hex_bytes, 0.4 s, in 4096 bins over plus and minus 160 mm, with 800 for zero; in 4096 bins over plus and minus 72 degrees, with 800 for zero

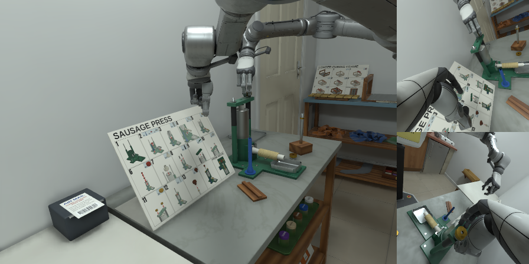R 199 171 1077, 0 100 -1, -35 -1 -94, 38, tips 14 23 134, 26 78 135, 7 78 136, -11 44 71. L 9 180 768, 1 100 0, 9 0 -100, 19, tips 16 -26 122, 17 -75 124, 7 -47 80, -11 -44 71. Base. Camera 1202, -2 30 96, 100 7 0

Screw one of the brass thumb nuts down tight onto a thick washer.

7F580280D7FE803840C4580F8587FF8007998018007948008008008007F97FF805800800800CF1800800800800800800800800800800800800800800800
